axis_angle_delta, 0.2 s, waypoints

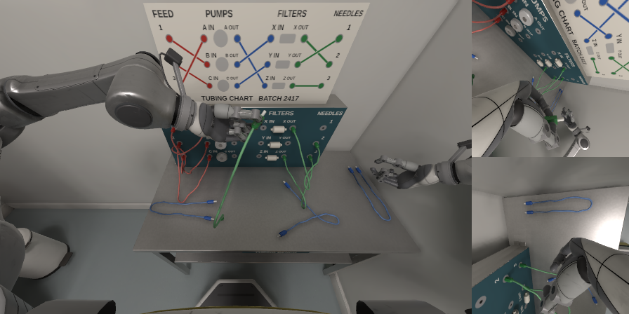R 508 -499 252, 64 74 -20, -1 -26 -97, 16, tips 16 28 122, 18 74 124, 7 47 80, -11 43 71. L 429 -56 488, -11 -99 4, -53 9 84, 1, tips 18 -38 121, 19 -63 123, 7 -48 68, -11 -47 60. Base. Head 0 46. Camera 135 -2 683, 69 0 -72, 0 -100 0

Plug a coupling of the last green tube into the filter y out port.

right position: 0.0 0.0 0.0; gripper: 1.7; thumb: -0.1 0.0 0.0; index: 0.0 0.0 0.0; middle: 0.0 0.0 0.0; ring: 0.0 0.0 -0.1
left position: -0.3 0.8 2.6; rotation: -0.59 0.72 0.36 8.4; gripper: 0.1; thumb: 0.0 -2.4 -1.1; index: 0.4 2.4 -1.5; middle: 0.0 0.0 0.0; ring: -0.1 0.1 0.0
base: 0.0 0.0 0.0
